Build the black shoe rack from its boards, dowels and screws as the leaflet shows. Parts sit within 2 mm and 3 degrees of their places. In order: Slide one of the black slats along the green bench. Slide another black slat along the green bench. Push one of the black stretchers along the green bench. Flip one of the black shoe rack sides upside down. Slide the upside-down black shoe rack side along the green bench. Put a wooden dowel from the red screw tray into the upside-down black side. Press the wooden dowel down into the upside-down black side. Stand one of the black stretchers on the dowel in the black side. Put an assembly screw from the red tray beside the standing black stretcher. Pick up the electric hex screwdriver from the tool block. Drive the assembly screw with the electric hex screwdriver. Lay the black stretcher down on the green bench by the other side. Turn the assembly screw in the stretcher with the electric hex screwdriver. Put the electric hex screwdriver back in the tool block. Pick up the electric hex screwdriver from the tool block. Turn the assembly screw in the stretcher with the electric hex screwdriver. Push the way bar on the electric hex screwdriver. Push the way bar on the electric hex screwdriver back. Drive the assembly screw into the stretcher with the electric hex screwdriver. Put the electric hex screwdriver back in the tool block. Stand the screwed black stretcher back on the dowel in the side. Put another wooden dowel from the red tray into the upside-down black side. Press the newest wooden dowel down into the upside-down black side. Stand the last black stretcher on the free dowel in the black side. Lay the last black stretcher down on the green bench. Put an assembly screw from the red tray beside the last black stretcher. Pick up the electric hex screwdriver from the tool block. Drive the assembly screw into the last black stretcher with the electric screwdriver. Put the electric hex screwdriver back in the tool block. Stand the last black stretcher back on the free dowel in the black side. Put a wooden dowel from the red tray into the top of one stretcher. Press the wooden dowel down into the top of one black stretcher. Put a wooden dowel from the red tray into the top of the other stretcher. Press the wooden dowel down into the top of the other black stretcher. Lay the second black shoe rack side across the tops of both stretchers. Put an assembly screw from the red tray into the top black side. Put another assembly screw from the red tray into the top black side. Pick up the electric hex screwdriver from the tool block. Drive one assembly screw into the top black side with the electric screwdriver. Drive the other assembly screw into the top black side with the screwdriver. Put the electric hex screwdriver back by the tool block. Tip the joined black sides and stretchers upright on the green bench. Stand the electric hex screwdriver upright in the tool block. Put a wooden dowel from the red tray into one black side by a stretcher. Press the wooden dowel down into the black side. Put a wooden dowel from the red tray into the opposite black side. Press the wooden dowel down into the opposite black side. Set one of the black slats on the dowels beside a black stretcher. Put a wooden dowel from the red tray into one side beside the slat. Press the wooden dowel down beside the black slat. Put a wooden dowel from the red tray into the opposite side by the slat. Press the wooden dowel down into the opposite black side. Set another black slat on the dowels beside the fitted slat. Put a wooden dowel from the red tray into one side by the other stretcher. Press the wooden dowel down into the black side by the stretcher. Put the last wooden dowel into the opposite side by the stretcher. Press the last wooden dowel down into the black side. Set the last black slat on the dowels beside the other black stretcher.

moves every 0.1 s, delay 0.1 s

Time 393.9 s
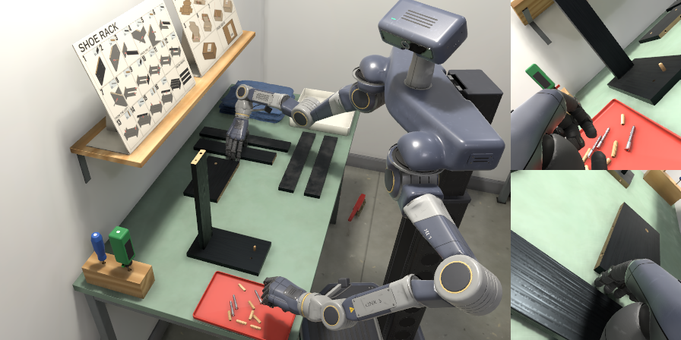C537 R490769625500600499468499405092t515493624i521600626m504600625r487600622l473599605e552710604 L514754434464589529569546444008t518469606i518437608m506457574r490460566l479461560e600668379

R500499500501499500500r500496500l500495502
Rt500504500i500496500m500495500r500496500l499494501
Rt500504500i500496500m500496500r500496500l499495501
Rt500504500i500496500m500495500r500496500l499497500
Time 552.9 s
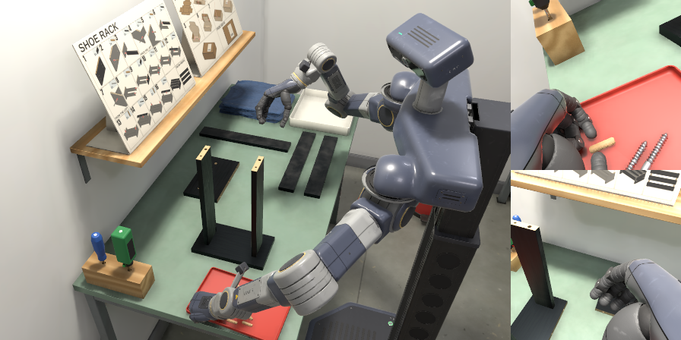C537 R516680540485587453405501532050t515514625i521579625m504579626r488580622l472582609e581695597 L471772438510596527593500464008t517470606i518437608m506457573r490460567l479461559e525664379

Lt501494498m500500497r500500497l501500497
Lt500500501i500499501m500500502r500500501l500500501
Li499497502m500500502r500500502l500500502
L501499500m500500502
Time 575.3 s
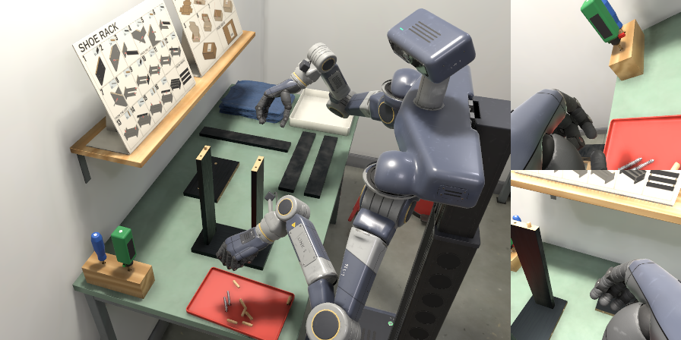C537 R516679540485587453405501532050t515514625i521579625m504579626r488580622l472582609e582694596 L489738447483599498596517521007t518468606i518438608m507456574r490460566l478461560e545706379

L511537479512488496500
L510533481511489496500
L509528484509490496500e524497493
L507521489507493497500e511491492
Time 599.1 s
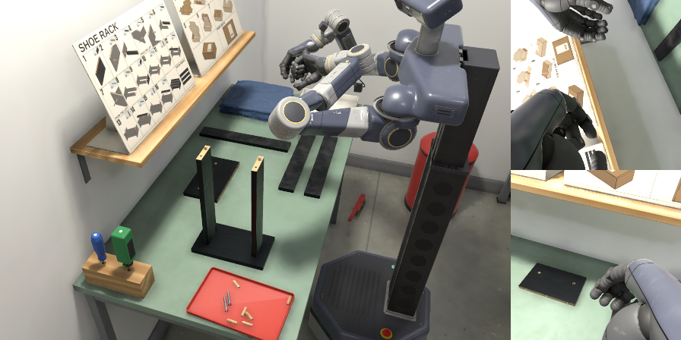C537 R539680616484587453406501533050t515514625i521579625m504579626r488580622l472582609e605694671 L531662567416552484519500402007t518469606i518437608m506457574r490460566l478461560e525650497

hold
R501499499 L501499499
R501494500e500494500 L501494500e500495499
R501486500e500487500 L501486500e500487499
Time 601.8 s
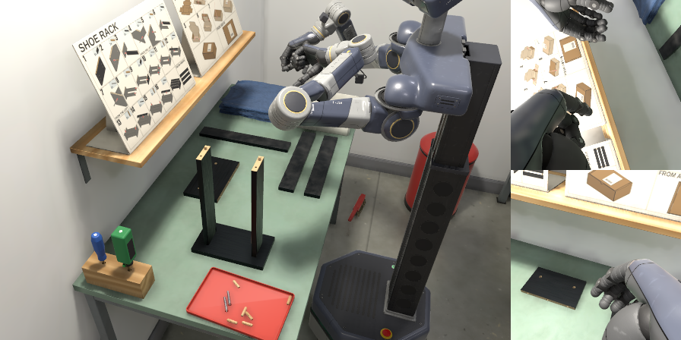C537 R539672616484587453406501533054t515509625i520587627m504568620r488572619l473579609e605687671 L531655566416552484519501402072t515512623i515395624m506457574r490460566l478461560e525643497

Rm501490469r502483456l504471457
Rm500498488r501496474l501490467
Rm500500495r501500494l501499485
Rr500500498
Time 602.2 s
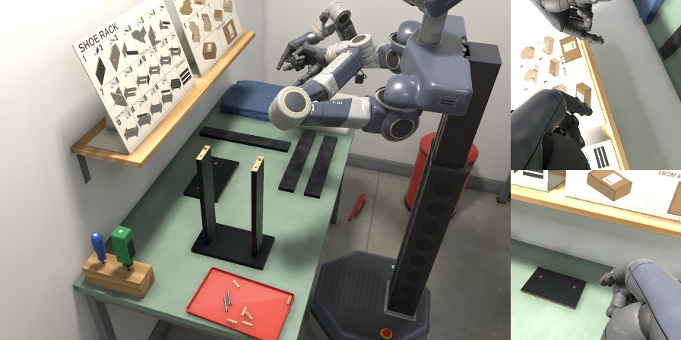C537 R539672616484587453406501533071t515488623i515606624m506543577r490540569l478538567e605687671 L531655566416552484519501402072t515512623i515395624m506457574r490460566l478461560e525643497

Rr500500498l501500498
Rr500500498
Rr500500498l500500498
R500500499t500507502i500498501l500500497 Lt500494502i500506502
R496506499501500500500t500509502i500490502 L497498492501499499500t500489502i500510502e502501485
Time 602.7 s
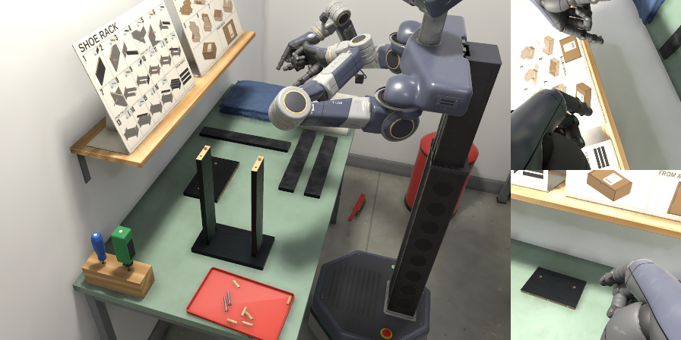C537 R539672616484587453406501533072t515488623i515606624m506543575r490540566l479539562e605687671 L531655566416552484519501402072t515512623i515395624m506457574r490460566l478461560e525643497

R489515500t500508501i500489501 L492497483503497497500t500491501i500508501e506501469
R481525499502500499500t500505500i500493501 L486496473505495495500i500505500e513501451
R475533498503501499500t500503500i500498500 L481494465506494494500t500499500i500501500e518510444
R472537498504501499500t500508501i500491501m500500499 L479493460506494493500t500482501i500518501m500500498r500500498l501500498e524516442
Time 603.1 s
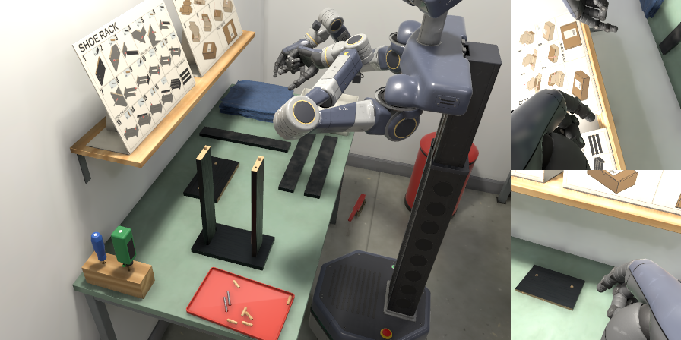C537 R532681616485588455406501533057t515498625i515595625m506543575r490540566l479539560e605691669 L526654558420557482525504403057t515502624i515405625m506457574r490460566l478461560e528643485

R471539499504500499500t500501500i500499500m500500499 L478494459507493492500t500494501i500505501m500500499r500500499l501500500e527521448
R471540500504500499500t500509501i500491501 L477494459507492492500t501483500i501515500m500500498r500500498l500500498e525527458
R470540501504501500500t500497499i500505499m500500501 L477495461507493492500t500509499i500490499m500500501r500500501l500500501
R470539501504501500500m500500501 L476502467507492492500
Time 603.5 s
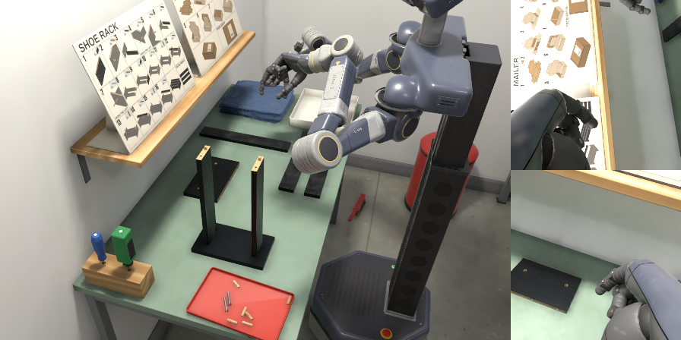C537 R519698616487591460406501533047t515504625i515588626m506543574r490540566l479539560e604697665 L516651540429568481536511407037t516489625i516418627m506457573r490460565l479461558e539652462

R470539501504501499500t500495499i500506499 L475512475508491491500
R470540501504501499500e491506490 L475522488508491491500
R470540500504501500500e490504490 L477532500508491491500
R470539501503501500500e488504489 L479536508508491492500
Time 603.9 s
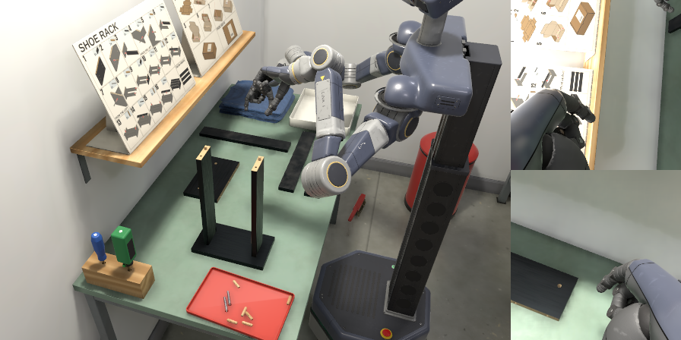C537 R505716616489593465406501534054t515499624i515594625m506543575r490540566l479539560e600701660 L505659531442580482549516414054t515500625i515406626m506457574r490460566l479461560e545666456

R471539501503501500500e486503487 L480538510508492492500
R471539501504501500500e484501486 L480538511508492492500e499533514
R470539500504500500500e481500485 L481539511508492492500
R470540500504500499500e479499483 L480539511507492492500
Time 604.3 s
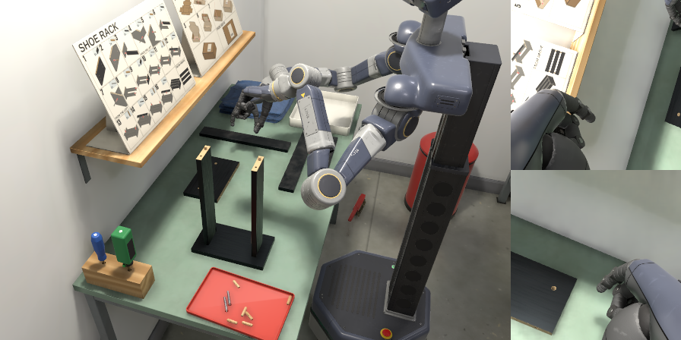C537 R492734617490595470406501535054t515499624i515594625m506543575r490540566l479539560e594702655 L496676536456589486562518424055t515501625i515406626m506457574r490460566l479461560e545679460

R470539501504501499500e477497481 L480538511507492492500
R473535501503501500500e478495480 L482535510507493493500
R477530501503501500500e480495480 L485531509507493494500
R482522501e483495483 L489522506505495495500
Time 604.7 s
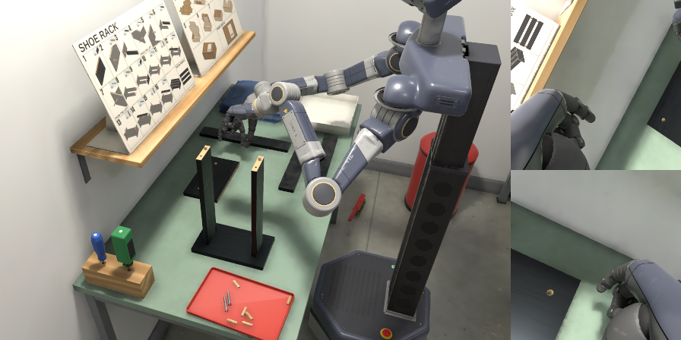C537 R479751617492597475406501535054t515499624i515594625m506543575r490540566l479539560e585701647 L487693540468594491572518433055t515501625i515406626m506457574r490460566l479461560e546690465

R488514500502501501500 L494515504503497497500
R494506500 L498507503
hold
L501499500500500500500
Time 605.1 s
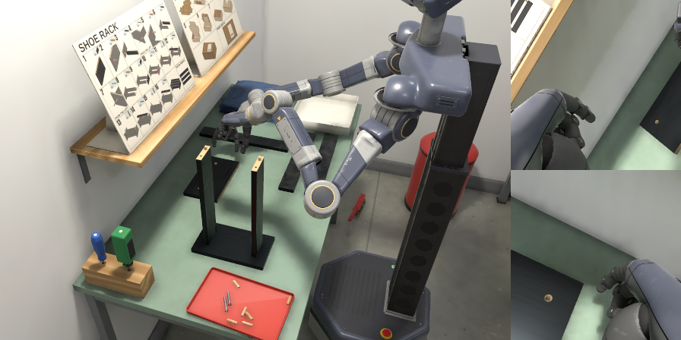C537 R474757617492597478406500535054t515499624i515594625m506543575r490540566l479539560e580700642 L485699542473596493576517437055t515501625i515406626m506457574r490460566l479461560e547694468

hold
hold
Le500511510
L501498501e502523521
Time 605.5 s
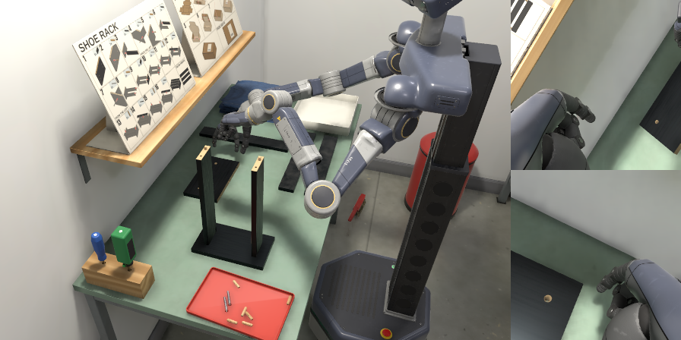C537 R474757617491597478407500536054t515499624i515594625m506543575r490540566l479539560e580700642 L484699542473596493576517437055t515501625i515406626m506457574r490460566l479461560e547694468

Le503527528
Le504525529
L502500500e504523529
Le504520529
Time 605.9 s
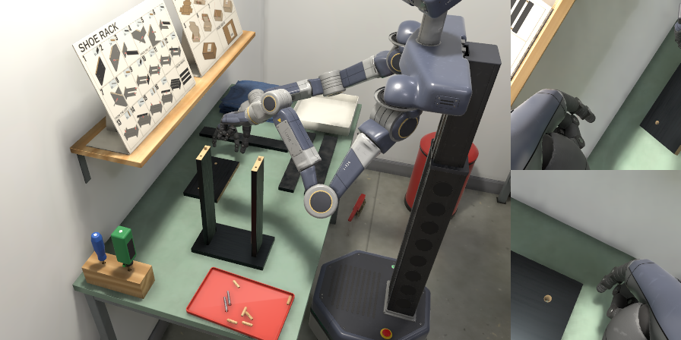C537 R474757617491597478407500536054t515499624i515594625m506543575r490540566l479539560e580700642 L484699542473596494576517437055t515501625i515406626m506457574r490460566l479461560e548705478

Le504518529
Le504514526
hold
hold
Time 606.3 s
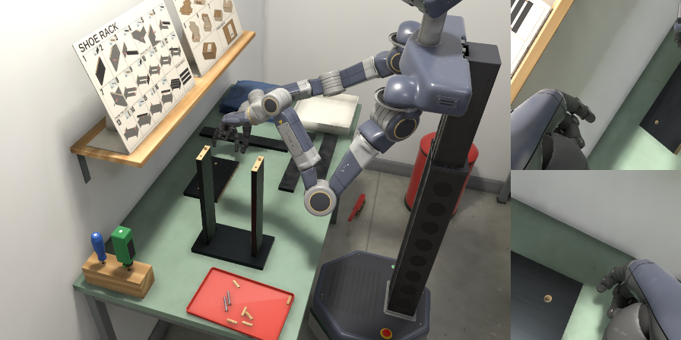C537 R474757617491597478407500536054t515499624i515594625m506543575r490540566l479539560e580700642 L485699542473596494576517437055t515501625i515406626m506457574r490460566l479461560e550713490

hold
L497507501502498499500
L492515502503497497500
L487523504504496495500
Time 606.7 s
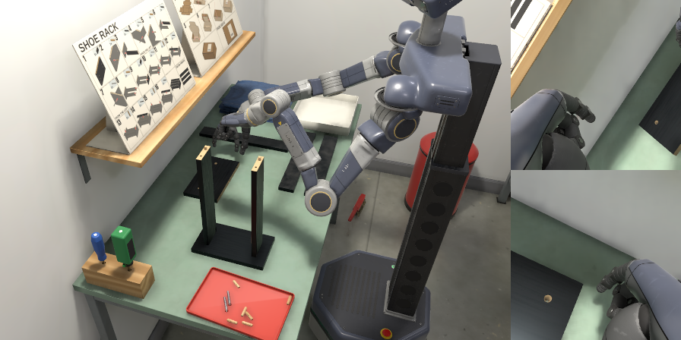C537 R474757617491597478407500536054t515499624i515594625m506543575r490540566l479539560e580700642 L483702542475597495577517439055t515501625i515406626m506457574r490460566l479461560e551713491

L483529505505495495500
L481533505506494494500
L481533505506494494500
L481533505506494494500
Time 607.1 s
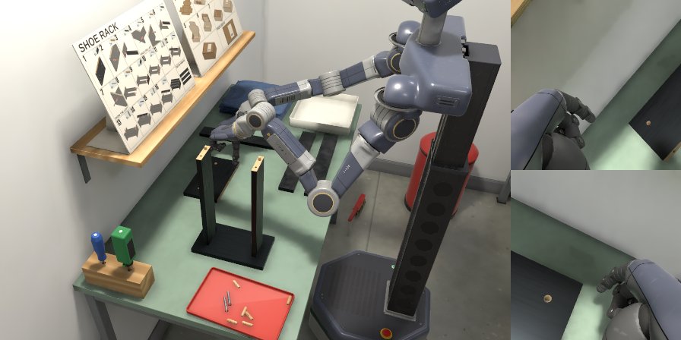C537 R474757617491597478407500536054t515499624i515594625m506543575r490540566l479539560e580700642 L476715545484599501583514446055t515501625i515406626m506457574r490460566l479461560e553716494

L481534505506493495500
L481534505506493495500
L481533505506494494500
L481533505506494494500
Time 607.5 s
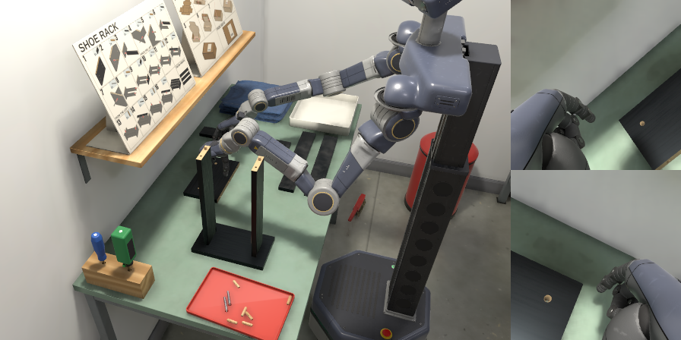C537 R474757617491597478407500536054t515499624i515594625m506543575r490540566l479539560e580700642 L467730547493599508589510456055t515501625i515406626m506457574r490460566l479461560e554718497

L481533505506494494500
L481533505506494495500
L481532505505494495500
L483529504505494495500
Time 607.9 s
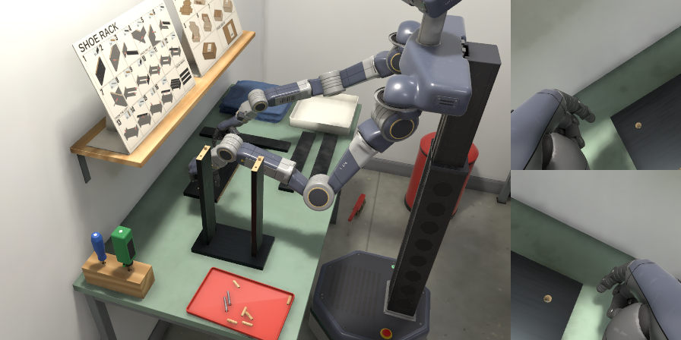C537 R474757617491597478407500536054t515499624i515594625m506543575r490540566l479539560e580700642 L458746550502599517593504465055t515501625i515406626m506457574r490460566l479461560e552716500

L485524504505495496500
L490518503503496497500
L494511502502497499500
L498504501
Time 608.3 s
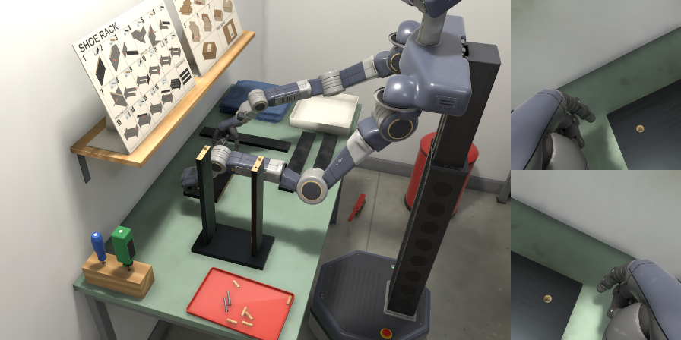C537 R474757617491597478407500536054t515499624i515594625m506543575r490540566l479539560e580700642 L452756551507597523596500471055t515501625i515406626m506457574r490460566l479461560e547713504

L500500500
L501499500500500500500
hold
hold
hold
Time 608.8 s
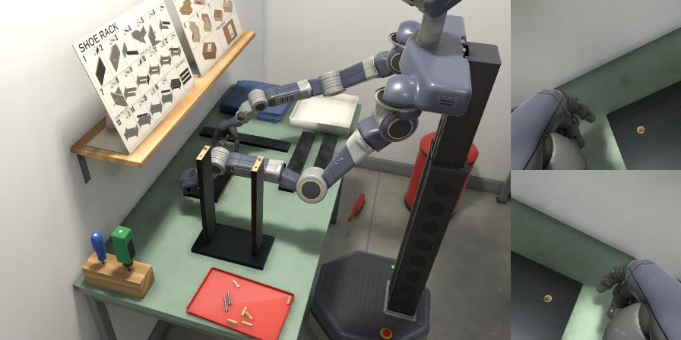C537 R474757617491597478407500536054t515499624i515594625m506543575r490540566l479539560e580700642 L452757551507597523596500472055t515501625i515406626m506457574r490460566l479461560e547712504

hold
L502498500
L502497501
hold
L501499500
hold
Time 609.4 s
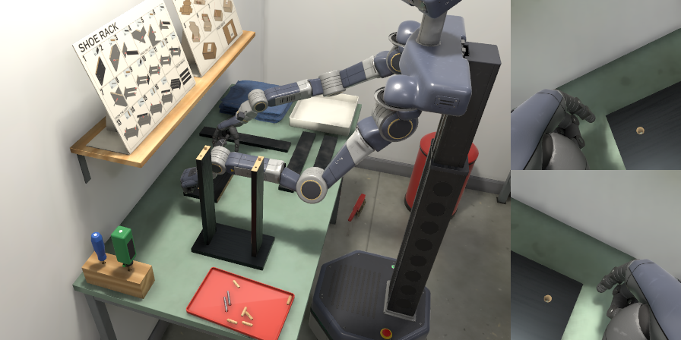C537 R474757617491597478407500536054t515499624i515594625m506543575r490540566l479539560e580700642 L452756552507597523596500472055t515501625i515406626m506457574r490460566l479461560e547712504

hold
R501508500 L501507500
R501517499 L501517500
R501522498 L502523500
R500523498 L502524500
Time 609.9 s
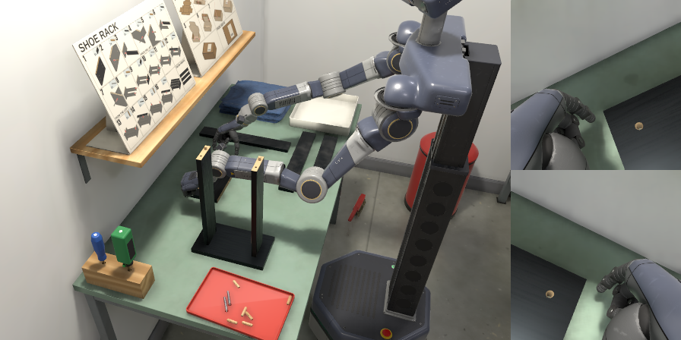C537 R474762617491597478407500536054t515499624i515594625m506543575r490540566l479539560e580701640 L452761552507597523596500472055t515501625i515406626m506457574r490460566l479461560e547713505

R500518496499500500500 L502518502
R500511495 L503510504500501500500
R501504496500500500500 L503504504
R501500498 L502500503
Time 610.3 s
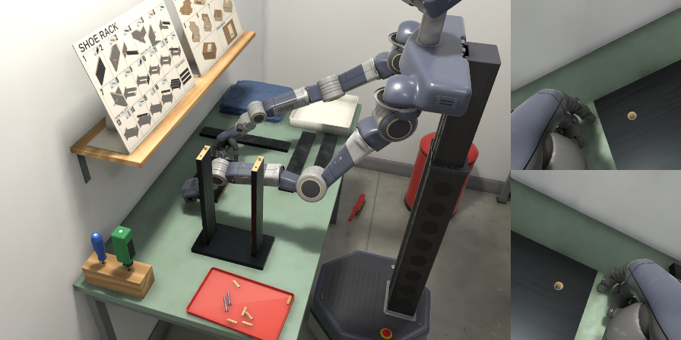C537 R473769615492597477406500535055t515499624i515594625m506543575r490540566l479539560e578702636 L452769553508597523596500471055t515501625i515406626m506457574r490460566l479461560e547713506

R501500498
L501499501t500494501i500505501
Lt501486501i501513501m500500497r500500497l500500498
Rt501501500 Lt501479500i501520500l501500497
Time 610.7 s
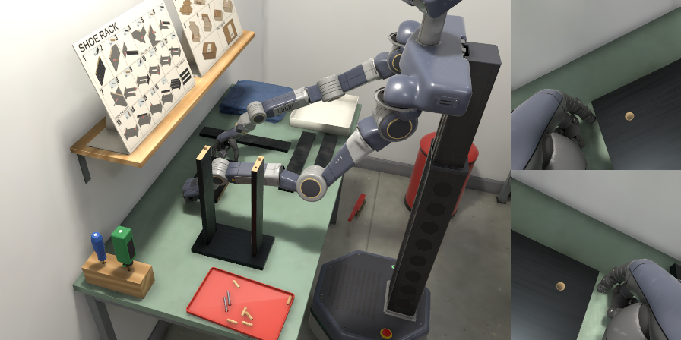C537 R473769615492597477406500535055t515499624i515594625m506543575r490540566l479539560e578702635 L452769553507597523596500471052t515499625i515408626m506457574r490460566l479461560e547713507

Lt501480499i501518499m500500497r500500497
R500500497 L502500503t501492500i500506500m500500497r500500497l501499497
R499500494 L503500506t500505499i499493499m500500503r500500502l500500502
R499500493 L504500507t501519499i499482499r500500502
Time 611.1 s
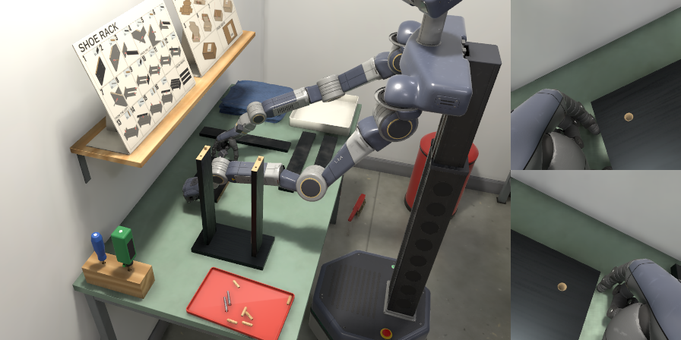C537 R473769614492597477406500535055t513499624i515595625m506543575r490540566l479539560e577702635 L453768554507597523596500471026t514481625i516425626m506457570r490460562l479460556e547713507

R502499501 L501499499t502525498i499478498l500500503
Rt505501501 Lt504525498i500480498r500500502l500500502
Rt505501501 Lt504517498i500489499l500500501
Rt504501501 Lt503509499i500501501
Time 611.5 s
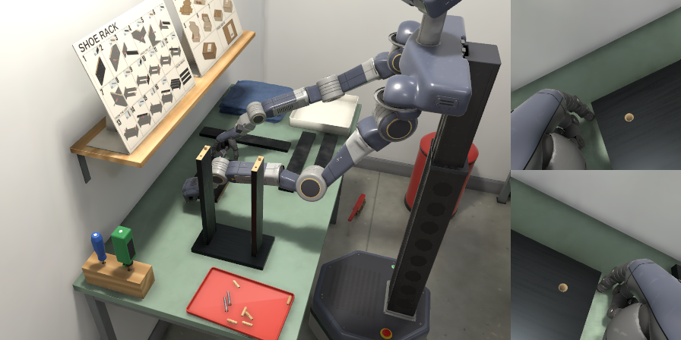C537 R473769614492597477406501535055t513499624i515594625m506543575r490540566l479539560e577702635 L452768554507597523596500471062t514506623i515401624m506457574r490460565l479461559e547713507

Rt504501500 Lt503503500i500505502
R501500499t504501500 Lt502491502i500510502
R500500497t505501500 L502500502t502470503i502525501m500500498r500499498l500500498
R500500496 L503500504t503450498i504542495m500500497r500500497
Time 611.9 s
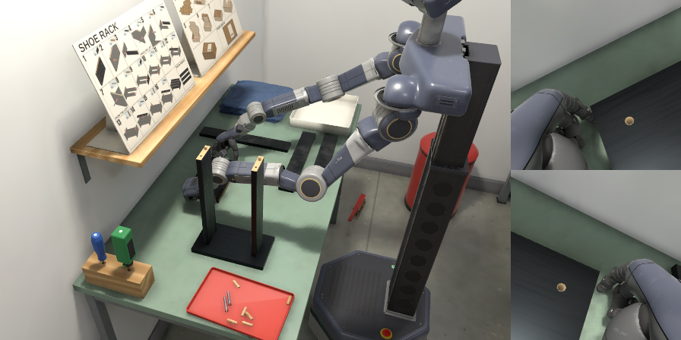C537 R473769614492597477406501535055t514499624i515594625m506543575r490540566l479539560e577702635 L453768554507597523596500471060t514507623i515408626m506457574r490460566l479461560e547713507

Lt505444490i505548487m500500497l501500497
Lt505466492i502525493m500500497r500500497
Lt502497499i499499501m500500497r500500497l501499497
Rt508502501 Lt499520505i497479506m500500504r500500502l500500502
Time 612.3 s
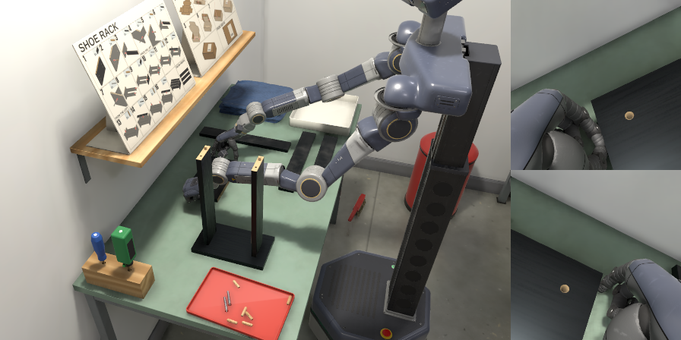C537 R473769614492597478406501535055t512498624i514594625m506543575r490540566l479539560e577701634 L453769554507597523596500471000t516458620i519447621m506456570r490460562l479461557e547713507

Rt508502501 Lt500527505i497471504m500501504r500500502l500500502
Rt508502501 Lt500537502i497462500
R500500495 L502500504t502540498i498461496m500499501r500500502l500500502
R499500492i501499500 L503500506t505535496i500469495m500499501
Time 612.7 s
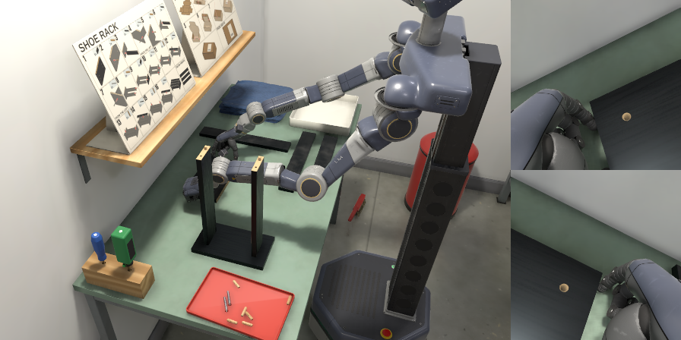C537 R473769614492597477406501535055t514499624i515595625m506543575r490540566l479539560e577701634 L453768554507597523596500471038t511488625i514413625m506457574r490460564l479461558e547713507

R499500490 L505500508t507525495i501481495
R499500490t510503501 L505500508t509514497i502492498
R499500489t512503501 L504499509t511507498i503498500
R498500489t514503501i502499501 L504499509t514504500i505502502
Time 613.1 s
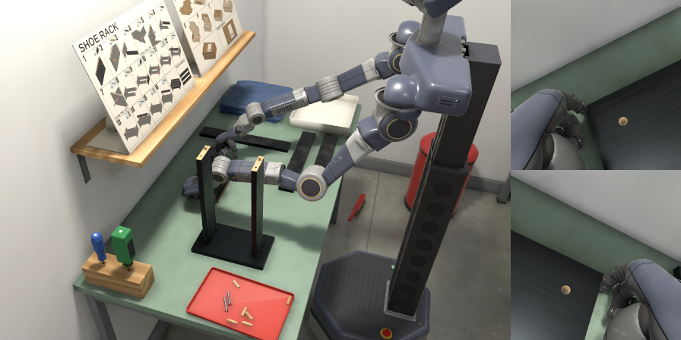C537 R472769613493597478406501535055t509498624i514595625m506543575r490540566l479539560e576701633 L453769555507597523596500471073t507512621i511391621m506456575r490460565l479461560e547713508

Rt516503501i503499501 L505500509t516501500i506504502
Rt518504501 Lt518499501i507507503
R499500489t519504501 Lt519497501i508509503
Rt520505501i504499501 Lt518494501i508511503
Rt521505501 Lt517492502i508513504
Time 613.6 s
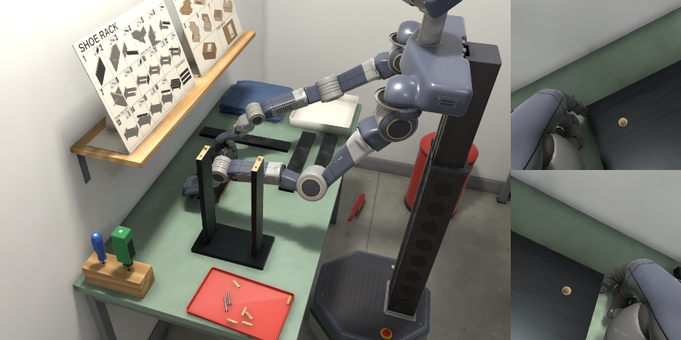C537 R472769613493597478406501535055t509498624i513594625m506543575r490540566l479539560e576701633 L453768555506597522596500471071t507511621i511394622m506456575r490460565l479461560e548713508

Rt522505500i505499501 L505499510t516492502i508515504
R499500488t513506501i503496501m500500499 L505499511i508518505
R498500487t508514502i502487501m500500497r500501498l500501498 Li509520505
Rt507521501i503479500r500500497l501500497 L505500512t517492502i509522504
Rt508517502i503484501m500500497r500500497l501500497 L506500512i509522504
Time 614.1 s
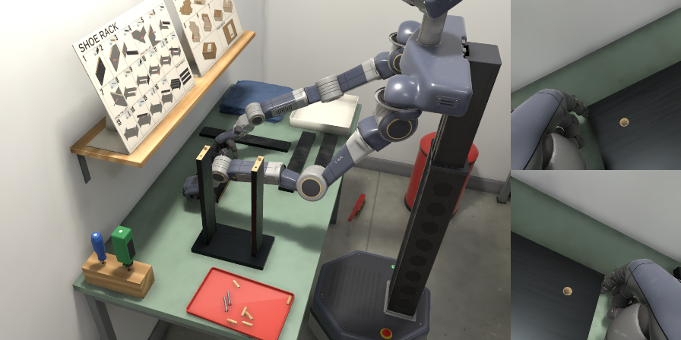C537 R472769612492597478407501536054t506500623i512593625m506544573r490540565l479539558e576701633 L453768555506597522596500472068t509509621i512397623m506456575r490460565l479461560e547713508

Rt510511502i504490501m500500497r500500497l501500497 Lt516492502i509522503
Rt509505501i503495501m500500497r500500497 Lt516492502i509520503
Rt510502501i503497501m500500497r500500497l500500498 Lt516491502i509520503
Rt511500501i504500500m500500497r500501497l500501498 Li508520502
